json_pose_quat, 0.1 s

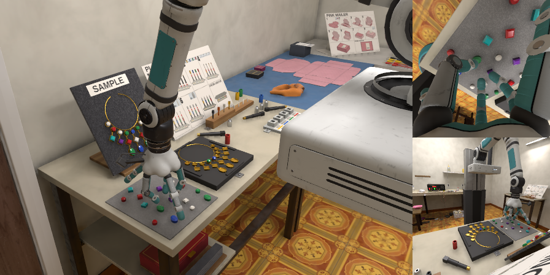R 575 46 786, 0 -1 -100, -6 -100 1, 31, tips 0 -23 146, 113 -36 129, 14 19 146, -14 19 147, -112 -36 129. Base. Camera -3 551 1371, 57 -68 -47, -77 -64 0
{"arm": {"position": [0.575, 0.046, 0.786], "rotation": [0.003, 1.000, -0.031, -0.002], "gripper": 0.031, "thumb": [0.000, -0.023, 0.146], "index": [0.113, -0.036, 0.129], "middle": [0.014, 0.019, 0.146], "ring": [-0.014, 0.019, 0.147], "little": [-0.112, -0.036, 0.129]}, "base": [0.000, 0.000, 0.000]}

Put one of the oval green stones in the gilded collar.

{"arm": {"position": [0.574, 0.060, 0.773], "rotation": [0.001, 0.998, -0.057, 0.002], "gripper": 0.032, "ring": [-0.014, 0.020, 0.147]}}
